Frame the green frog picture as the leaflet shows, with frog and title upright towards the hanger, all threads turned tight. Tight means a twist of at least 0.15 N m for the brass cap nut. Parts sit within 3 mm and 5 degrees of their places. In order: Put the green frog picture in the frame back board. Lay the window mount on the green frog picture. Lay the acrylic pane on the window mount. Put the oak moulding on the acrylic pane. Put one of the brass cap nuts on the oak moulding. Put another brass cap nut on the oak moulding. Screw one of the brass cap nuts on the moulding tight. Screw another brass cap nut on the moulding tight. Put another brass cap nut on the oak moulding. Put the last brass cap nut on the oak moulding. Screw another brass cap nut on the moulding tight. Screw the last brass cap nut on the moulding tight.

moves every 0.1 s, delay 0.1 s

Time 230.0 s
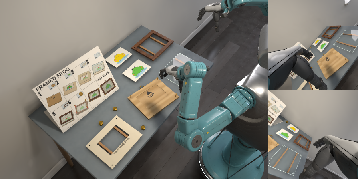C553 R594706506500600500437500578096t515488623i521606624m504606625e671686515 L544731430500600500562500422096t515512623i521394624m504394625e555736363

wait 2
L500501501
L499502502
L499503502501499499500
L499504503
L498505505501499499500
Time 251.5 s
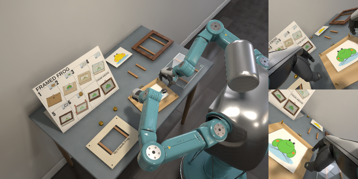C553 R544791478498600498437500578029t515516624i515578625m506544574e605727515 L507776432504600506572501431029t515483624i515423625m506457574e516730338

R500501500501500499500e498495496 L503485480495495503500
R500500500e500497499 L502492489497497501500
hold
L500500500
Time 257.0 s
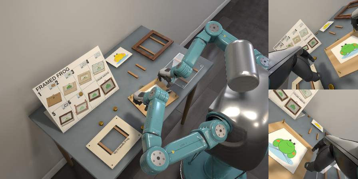C553 R543790477500600500437500578029t515516624i515577626m506544574e604726513 L508770425500600500576500436029t515483624i515423625m506457574e517729335

B493525500
B489537501
B487547501
B485553501
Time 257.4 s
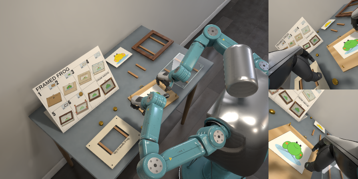C553 R537790465500600500437500577029t515516624i515577626m506544574e597726499 L502770413500600500577500436029t515483624i515423625m506457574e511729321

B484557501
R500500499 B484557501
B484554501
B486549501
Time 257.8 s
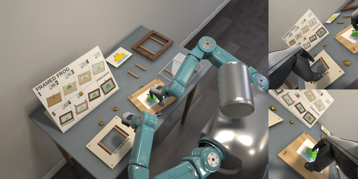C553 R526790441500600500437500577029t515516624i515577626m506544574e586726474 L491770388500600500577500436029t515483624i515423625m506457574e500729296

B489540501
B492530500
B495517500
hold
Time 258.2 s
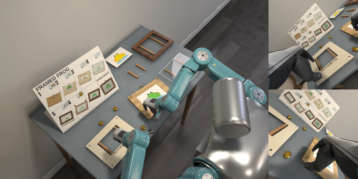C553 R519790425500600500436500577029t515516624i515577626m506544574e580726461 L484770372500600500577500436029t515483624i515423625m506457574e494729283

hold
hold
hold
hold
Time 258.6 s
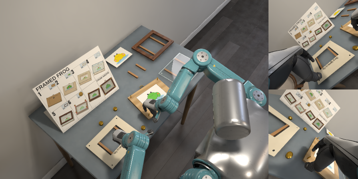C553 R519790425500600500436500577029t515516624i515577626m506544574e580726461 L484770372500600500577500436029t515483624i515423625m506457574e494729283

hold
R487501497499497501500 L491506499t500501500i500499500
R472501493498494502500t500494500i500506499 L480512497501500499500t500507500i500493500
R459502489498492502500t500488500i500512499 L471518496502500498500t500513500i500488500
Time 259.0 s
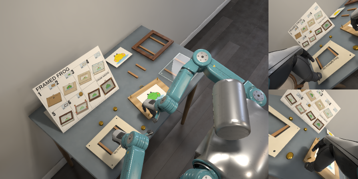C553 R513790423499600498433501574031t515515624i515579626m506544574e578728459 L480773371501600501577500436031t515485625i515421625m506457574e495731282

R453502488498490503500t500484500i500516499 L466521495t500516500i500485500
R457502489497491504500i500511500 L464523495502500499500
R466501492497493503500e490516488 L464523495502500499500
R481500496499496502500e495512494 L464522495502500499500
